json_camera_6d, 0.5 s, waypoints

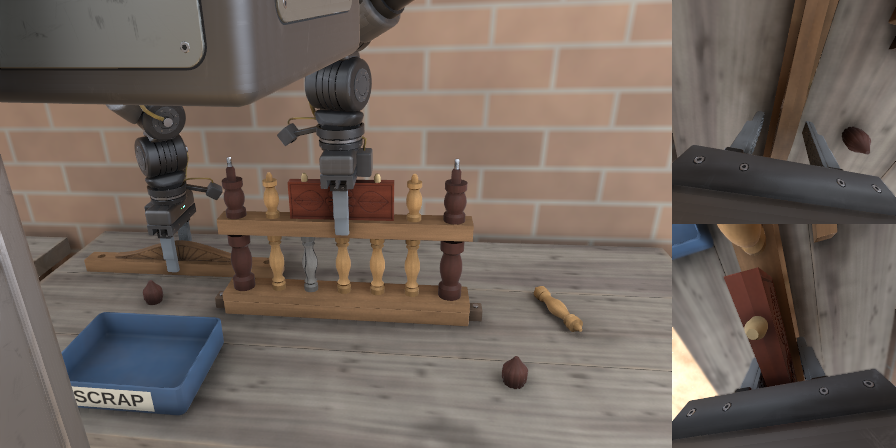R 12 -5 819, 4 91 41, 14 -41 90, 36. L -303 65 1024, 4 91 41, -14 41 -90, 55. Camera 495, -4 -91 -41
{"right": {"position": [0.012, -0.005, 0.819], "rotation": [-0.989, -0.020, 0.146, 0.142, -0.408, 0.902], "gripper": 0.036}, "left": {"position": [-0.303, 0.065, 1.024], "rotation": [0.989, 0.024, -0.147, -0.144, 0.413, -0.899], "gripper": 0.055}}

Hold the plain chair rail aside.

{"right": {"position": [0.010, -0.050, 0.798], "rotation": [-0.989, -0.020, 0.146, 0.142, -0.409, 0.902], "gripper": 0.000}, "left": {"position": [-0.302, 0.019, 0.992], "rotation": [0.925, 0.002, -0.381, -0.342, 0.447, -0.827], "gripper": 0.036}}
